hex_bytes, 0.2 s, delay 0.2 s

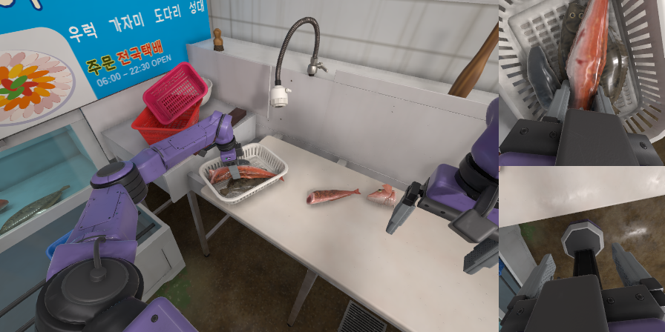R 277 322 181, 0 100 0, 79 0 -61, 94. L -50 595 623, 21 98 1, 5 0 -100, 38. Camera 751, 0 67 74, 100 0 0

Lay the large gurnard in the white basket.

8008008008008008000008008008008008008005C8
